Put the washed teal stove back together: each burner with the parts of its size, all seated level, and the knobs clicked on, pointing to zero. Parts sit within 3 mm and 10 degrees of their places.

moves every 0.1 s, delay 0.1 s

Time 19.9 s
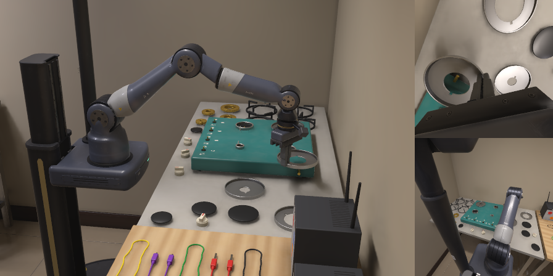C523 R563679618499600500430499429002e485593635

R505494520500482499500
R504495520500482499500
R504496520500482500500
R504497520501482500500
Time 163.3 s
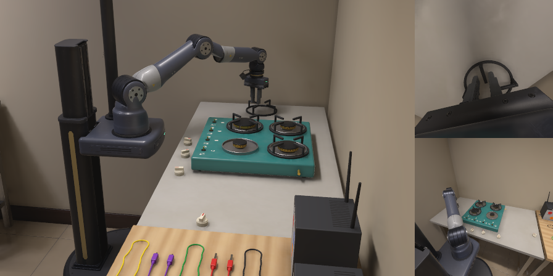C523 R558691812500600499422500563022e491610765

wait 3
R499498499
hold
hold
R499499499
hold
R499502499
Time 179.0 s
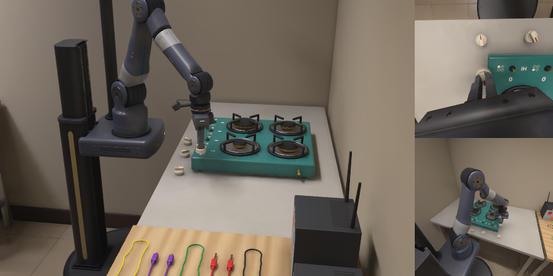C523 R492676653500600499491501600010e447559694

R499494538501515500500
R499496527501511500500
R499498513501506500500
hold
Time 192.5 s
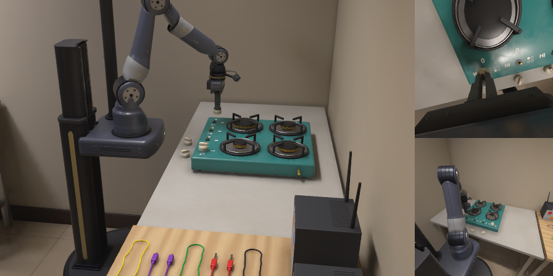C523 R509674744499600500485500401010e450558725

hold
R499499498
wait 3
R495503500
R491506499
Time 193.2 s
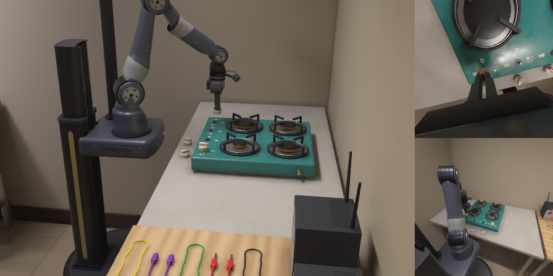C523 R509674743499600500485500401010e450558725

R491507499
R495508499
R497511499
R499514499
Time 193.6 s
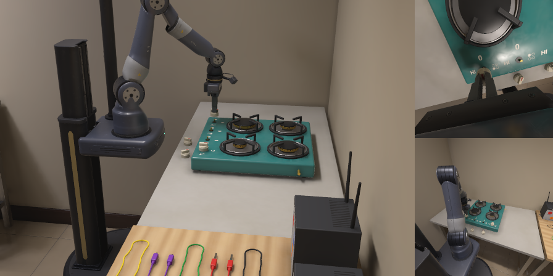C523 R506677743499600500485500401010e450558726

R500515499
R500513500500500499500
R499508500
hold
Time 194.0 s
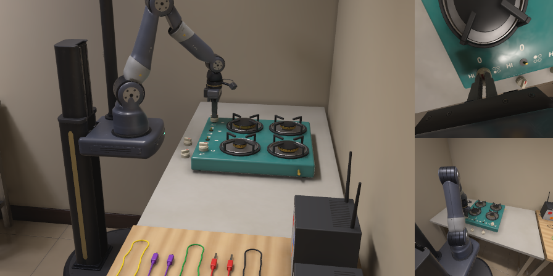C523 R506683743499600500485500401010e454559727

hold
R499505499
R499509499
R500513499
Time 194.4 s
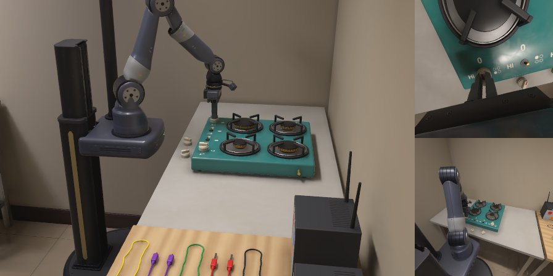C523 R506683743500600500485500401010e454559727

R499515500
R499515500
R499514500
R499508500
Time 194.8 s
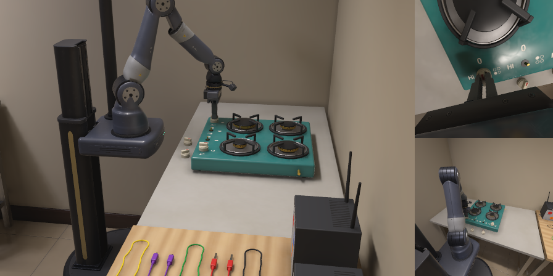C523 R506684743500600500485500401010e455560727

R499503500
R499499500
R499497500
hold
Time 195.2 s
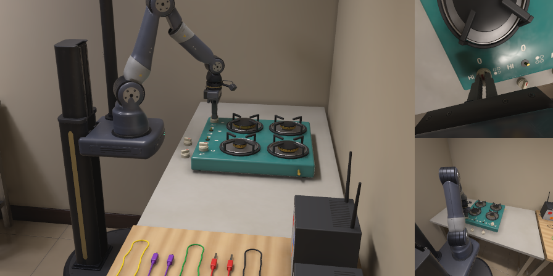C523 R506684743500600500485500401010e455560727

hold
hold
R499498500500500500511
R499500500
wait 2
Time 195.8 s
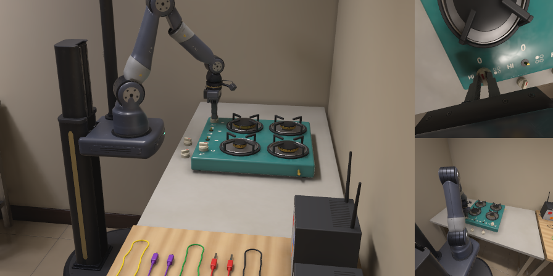C523 R506684743500600499485499401021e455559727

hold
hold
R499493498
R497485496500501500500
R487480489500504500500
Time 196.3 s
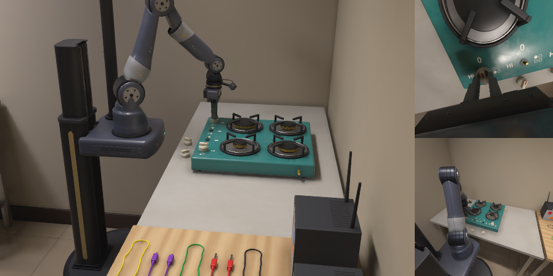C523 R506682743500600500485499401021e454559727

R476482480500508500504
R469493473500511500500
R466506470500513500500
R467517471500513501500
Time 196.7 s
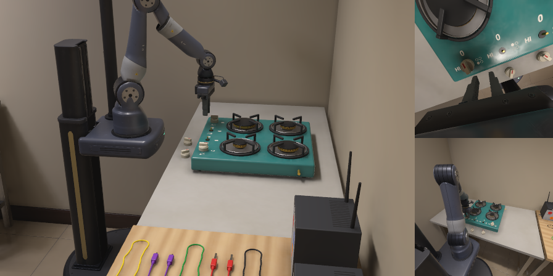C523 R495677734500600500472500404025e442555722

R469523473500512501500
R472526475500510500500
R475527478500509500500
R482522484500507500500
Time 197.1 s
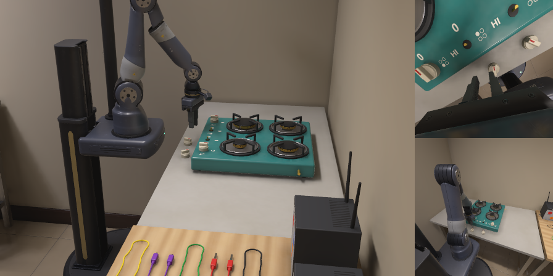C523 R482687723499600500456500410025e440554719

R488516489500505500500
R494507494
hold
hold
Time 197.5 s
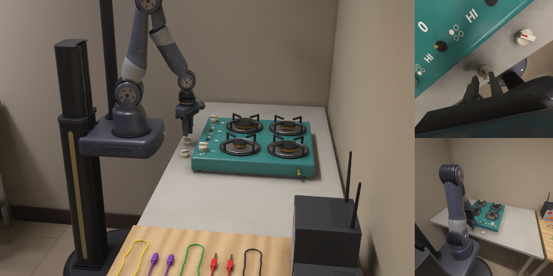C523 R478693719499600501450500413025e445556717

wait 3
R500500500
hold
hold
R500503500500502500500
R500506499499504500500
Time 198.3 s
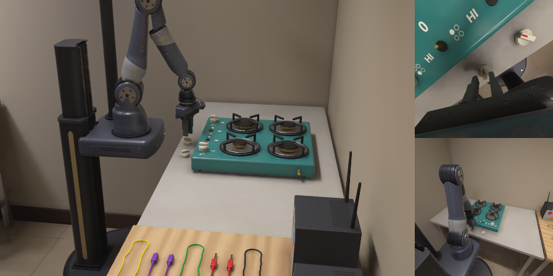C523 R478693719499600500450500413025e445556718

R499506499
R499506500500502500500
R500509500
R500512499
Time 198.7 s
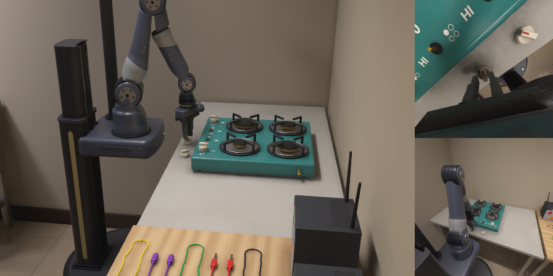C523 R478696719499600500447499415025e449557718

R500509499
R500504500
R499502500
hold
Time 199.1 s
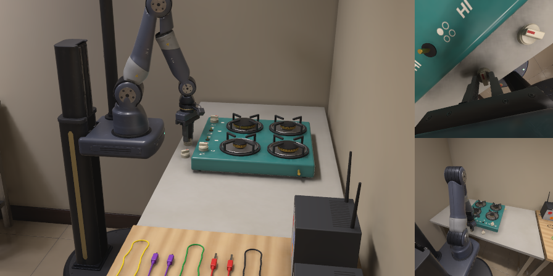C523 R478699719499600500446499416025e455559718

hold
R500499499500500500475
hold
hold
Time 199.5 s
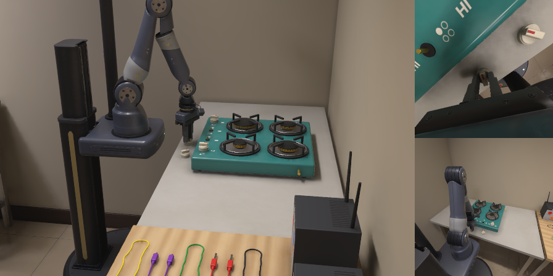C523 R478699719499600500446499416018e455559718

R500500500
hold
hold
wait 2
R500492500
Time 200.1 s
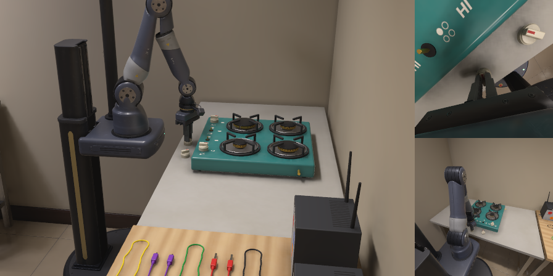C523 R478699719499600500447499416010e455559718

R501483500
R505471499500497500500
R510462499500495500500
R517458499500493500500
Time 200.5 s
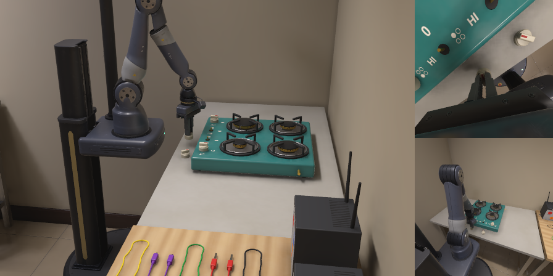C523 R480690719499600500449499414010e445556718

R523461499500490500500
R530472498500487500500
R535484498500485500500
R537491499500484500500
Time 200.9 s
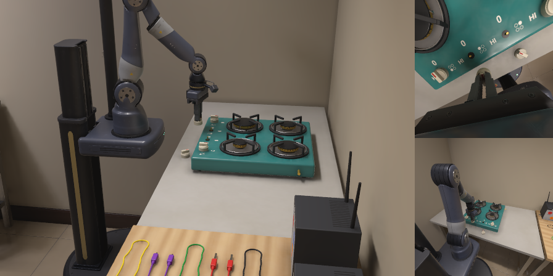C523 R491676719499600500464500407010e434553717

R535495499500485500500
R526498499500489500500
R517499499500493500500
R508499499500496499500
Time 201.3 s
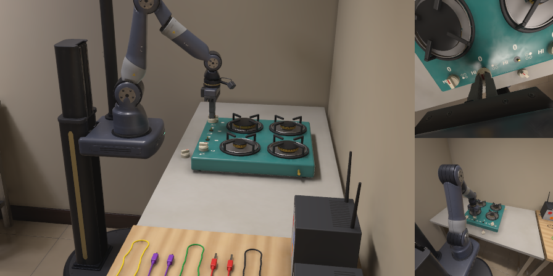C523 R504674718499600500483499402010e444555717

R502499499
hold
hold
R495503500
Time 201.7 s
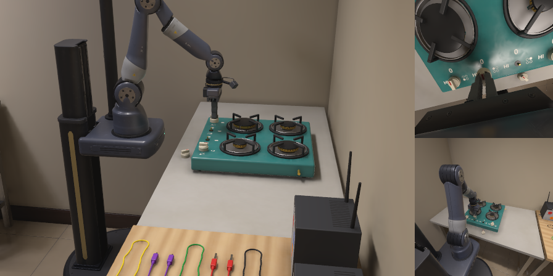C523 R506674718500600500485500401010e445556717

R490506501
R491507501
R494508500
R498511500
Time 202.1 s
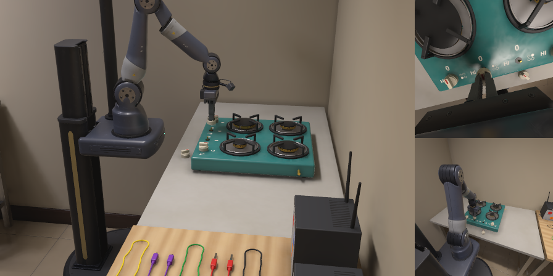C523 R503676719500600500485500401010e445556717

R499514500501500501500
R500515500
R500513499
R499508499
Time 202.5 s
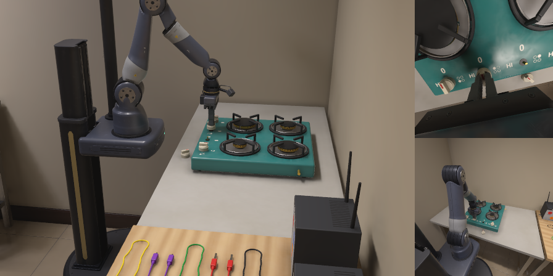C523 R502682719499600500485500401010e450557717

hold
hold
R500505500
R500509500
R500513500
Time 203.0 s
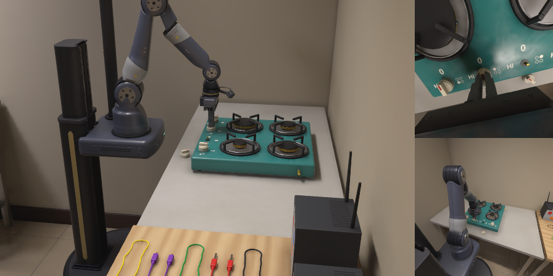C523 R502683719499600500485500401010e451557717

R500515500500500500500
R499515500
R499514500
R499508500
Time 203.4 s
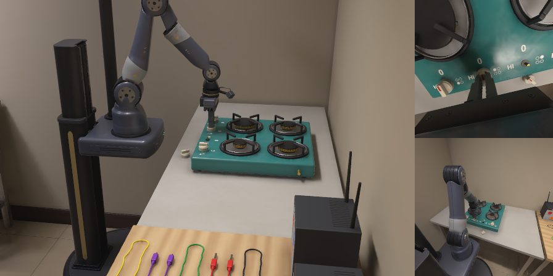C523 R502684719500600500485500401010e452558717

R499503500
R499499500
R499497500
hold
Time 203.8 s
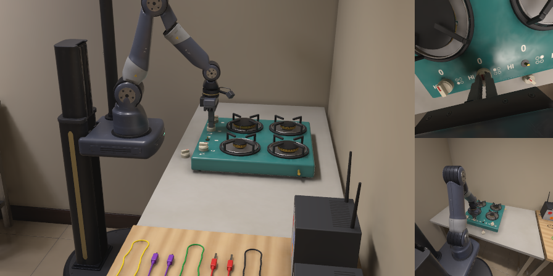C523 R502684719499600500485500401010e451558717

hold
hold
R500498500500500500511
R500500500
hold
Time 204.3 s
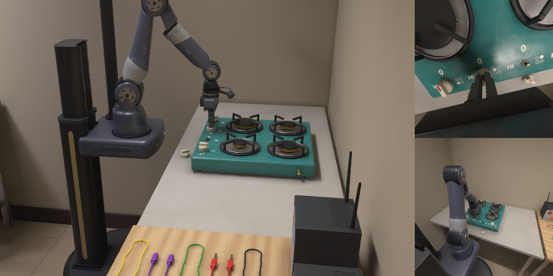C523 R503683719499600500485500401016e451558717

hold
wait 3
R498490498
R496481495500498500500
R487480485500492500500
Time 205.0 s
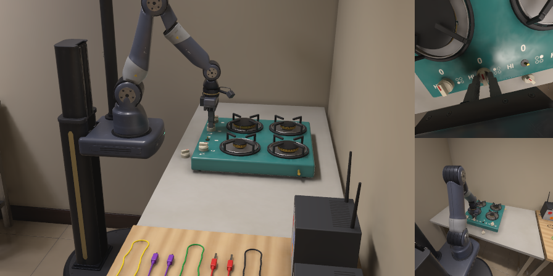C523 R502682719499600500485500401021e450557717

R477486474500486500504
R471495467500482500500
R471505466500481500500
R471512465500481500500
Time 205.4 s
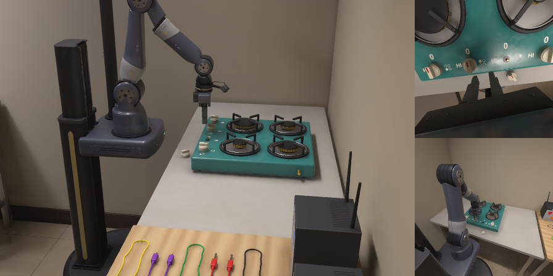C523 R494676709499600500503500400025e438554715

R471516466500482500500
R472523468499483500500
R475528471499484501500
R483528479499489501500
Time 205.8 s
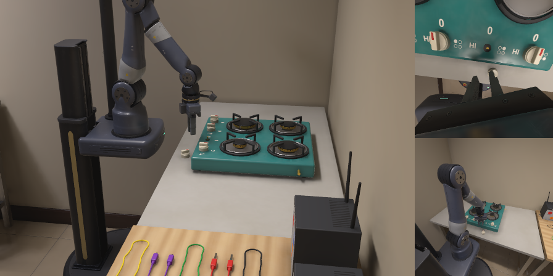C523 R482683695500600501530501405025e437554711

R491523488499494500500
R496513495
R498504499500499500500
hold
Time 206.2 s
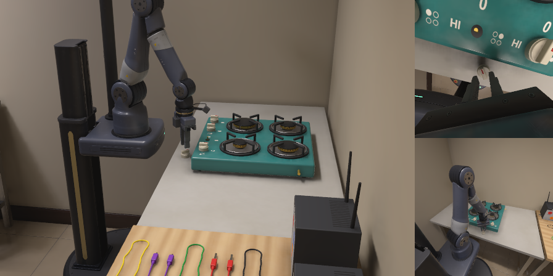C523 R477692689499600500541501409025e446557704

hold
R500502500500498500500
R500505501500497500500
R500507501500497500500
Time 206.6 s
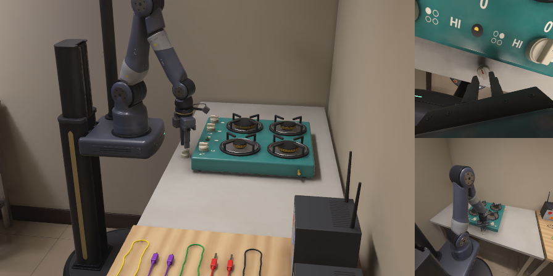C523 R476693689499600501542501409025e446557704

R500507500
R500509500500499500500
R500511500
R500509500
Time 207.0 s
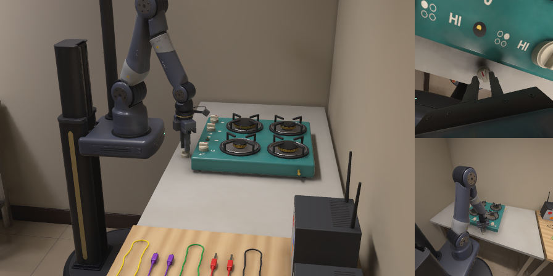C523 R477696689499600501545501411025e450558702

R500505500
hold
hold
R499500500500500500475
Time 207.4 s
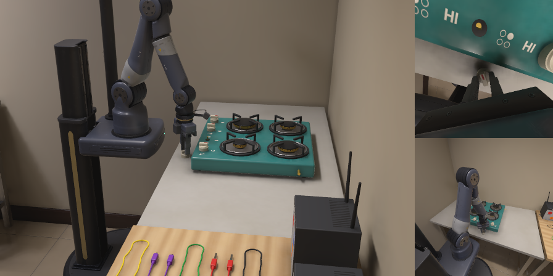C523 R477699689499600501545501411025e453560701

hold
hold
hold
hold
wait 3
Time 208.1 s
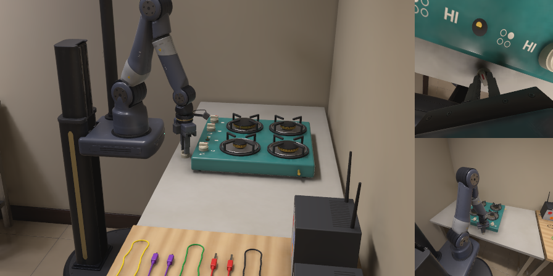C523 R476699689499600501545501411013e453560701

hold
hold
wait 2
R500491499
R501479500500501500500
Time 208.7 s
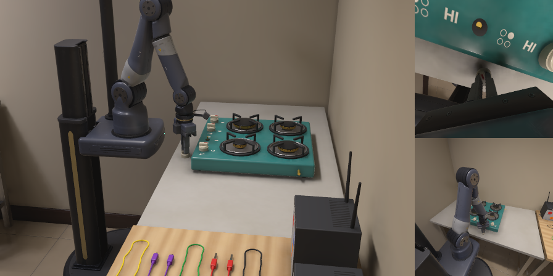C523 R476699689499600501545501411010e453560701

R503465501500503500500
R506457501500505500500
R513458502500509500500
R519467504500514500500
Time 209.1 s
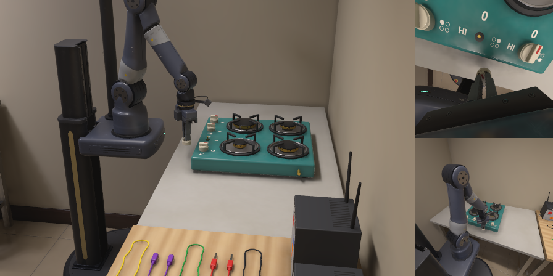C523 R479683690500600500540500408010e439555708

R523478504500517500500
R525487504500518500500
R526494504500518500500
R525496504500517500500
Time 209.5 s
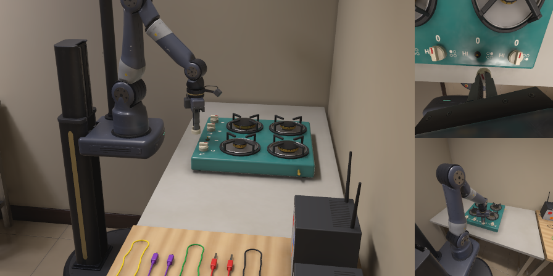C523 R489675691499600500515500401010e435554711

R524497504501517500500
R523498504501517500500
R518499503500513500500
R512498502500509499500
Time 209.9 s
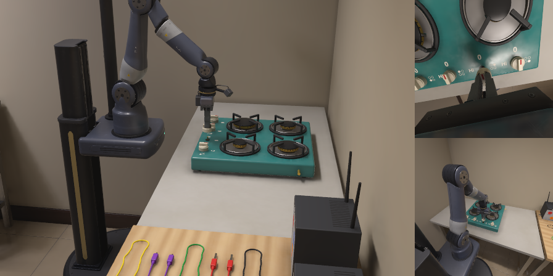C523 R500674693499600500490500400010e442555710

R505499501
hold
hold
R495503500
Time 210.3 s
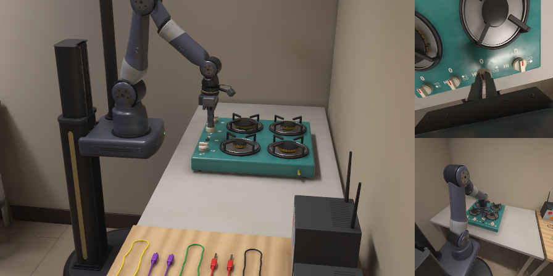C523 R502674694499600501485500401010e444556710

R491506501
R492507501
R495508501
R498511500
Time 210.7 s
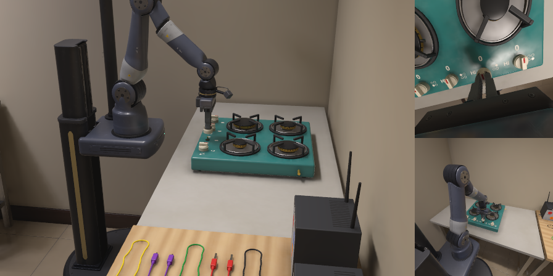C523 R499676694499600501485500401010e443555710

R499514500
R500515500
R500513500
R500508500
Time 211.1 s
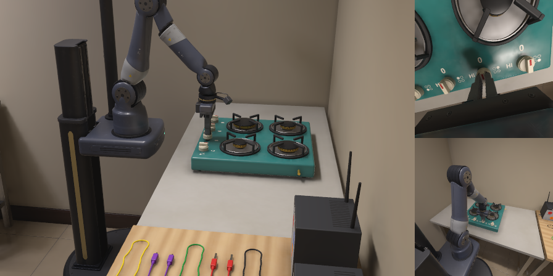C523 R499682694499600501485500401010e448557709

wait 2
R500501500
hold
R500505500
R500509500
R500513500
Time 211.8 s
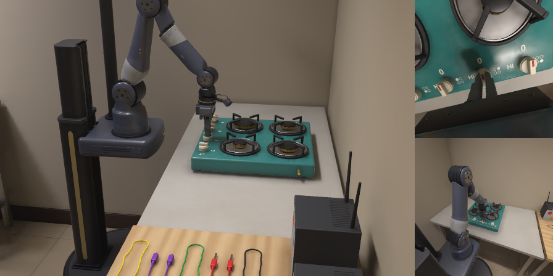C523 R499683694499600500485500401010e450557708

R500516500
hold
R501500499
hold
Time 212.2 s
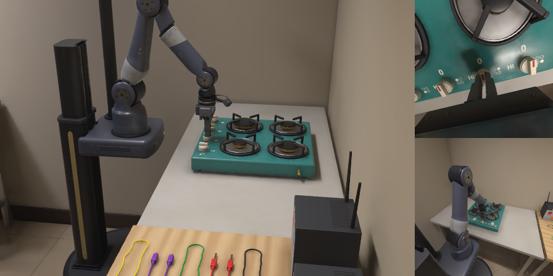C523 R499684694500600500485500401010e450557708

hold
hold
hold
R501499499
R501498499
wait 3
R501499499500500500511
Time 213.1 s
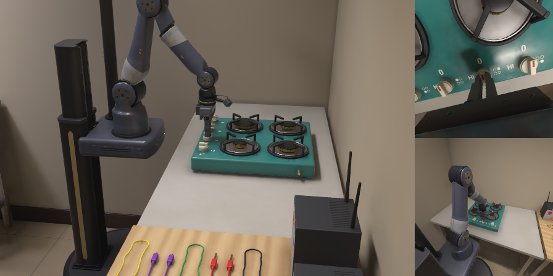C523 R499684694499600501485500401010e450558708

R501500499
hold
hold
hold
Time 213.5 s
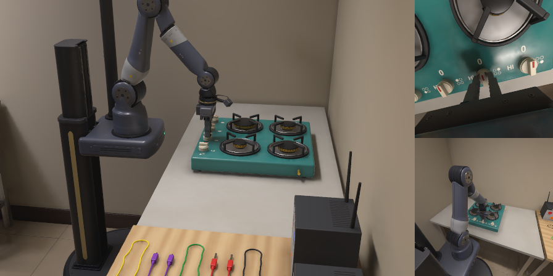C523 R499684694499600501485500401021e450558708

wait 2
R499492500
R498482500
R494469501
R488459502500500500540
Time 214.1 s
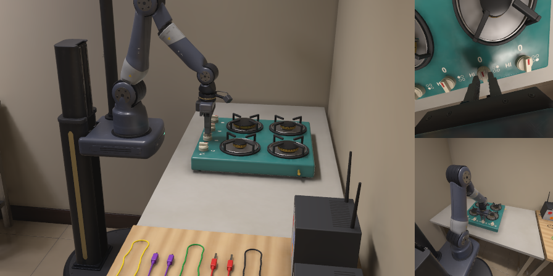C523 R499678694499600501485500401021e447556709

R482454502500500500540
R479454502500500500540
R478455503500500500540
R479459503500500500540
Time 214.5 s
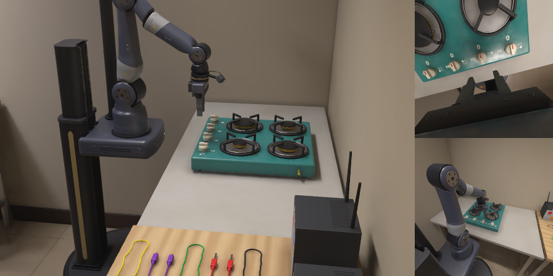C523 R491658695500600500485500401048e427553715

R484469502500500500540
R489479501500500501540
R495489500500500501539
hold
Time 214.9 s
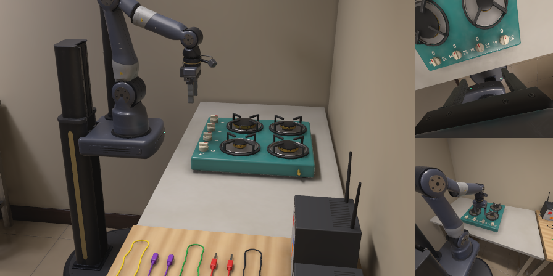C523 R485646696500600500485500401084e412553720

hold
hold
hold
hold
